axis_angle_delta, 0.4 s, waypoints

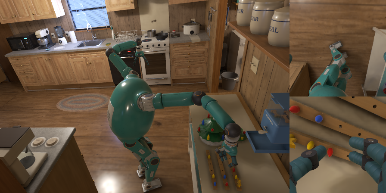R 323 -716 103, 0 1 -100, 1 100 1, 31, tips 0 -25 145, 12 23 146, -12 23 146. L 237 525 270, 0 0 -100, 89 -46 0, 126, tips 0 75 145, 12 -74 147, -12 -74 147. Base. Camera -233 -1244 1000, 22 82 -53, 94 -32 -12

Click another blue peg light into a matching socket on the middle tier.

right position: -2.8 -3.4 -2.9; rotation: -0.97 -0.11 -0.23 0.3; gripper: 3.0; thumb: 0.0 0.0 0.0; index: 0.0 0.0 0.0; middle: 0.0 -0.1 0.0
left position: 0.0 0.0 0.0; rotation: 0.74 0.67 -0.08 0.1
